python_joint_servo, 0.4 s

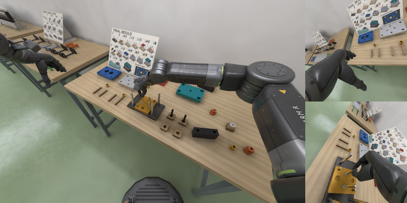R joints 95 18 -99 88 70 -48 36, 533 62 99, 5 2 -100, 71 70 5, 0, tips 15 37 124, 17 55 126, 7 44 66, -10 42 59, -22 41 53. L joints 87 72 -65 93 77 -75 19, 518 440 224, 0 0 -100, -100 -1 0, 96, tips 15 12 123, 21 -106 124, 4 -106 125, -13 -107 122, -28 -104 102. Torso joints 298. Base. Head 0 46. Camera 91 2 528, 67 0 -74, 0 -100 0
right.servo_j([1.652, 0.311, -1.720, 1.544, 1.213, -0.836, 0.622])
right.gripper.move(0.000)
right.move_thumb(0.015, 0.037, 0.124)
right.move_index(0.017, 0.055, 0.126)
right.move_middle(0.007, 0.044, 0.066)
right.move_ring(-0.010, 0.042, 0.059)
right.move_little(-0.022, 0.041, 0.053)
left.servo_j([1.523, 1.261, -1.139, 1.615, 1.339, -1.315, 0.340])
left.gripper.move(0.096)
left.move_thumb(0.015, 0.012, 0.123)
left.move_index(0.021, -0.106, 0.124)
left.move_middle(0.004, -0.106, 0.125)
left.move_ring(-0.013, -0.107, 0.122)
left.move_little(-0.028, -0.104, 0.102)
torso.move(0.298)
base.move(0.000, 0.000, 0.000)
head.move(-0.001, 0.798)

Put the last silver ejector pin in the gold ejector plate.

right.servo_j([1.648, 0.310, -1.721, 1.542, 1.208, -0.834, 0.623])
right.move_thumb(0.015, 0.042, 0.123)
right.move_index(0.017, 0.050, 0.123)
right.move_middle(0.006, 0.044, 0.066)
right.move_ring(-0.010, 0.042, 0.058)
